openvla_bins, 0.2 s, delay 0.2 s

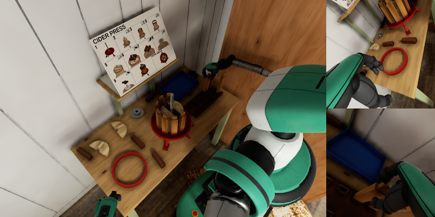R 313 -218 1403, 1 60 80, -71 -56 42, 31, tips 15 23 124, 24 70 125, 7 70 125, -10 40 66, -21 39 59. L -193 412 829, 1 50 86, -3 86 -50, 58, tips 15 -10 124, 24 -83 125, 6 -83 125, -10 -40 66, -21 -39 60. Base. Camera 1168, -1 -60 -80

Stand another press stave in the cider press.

128 128 128 128 128 128 59 128 128 128 128 128 128 128 128 128 128 128 128 128 128 128 128 128 128 128 128 128 154 128 128 128 128 128 128 128 128 128 128 128 128 128 128 128 128 128 128
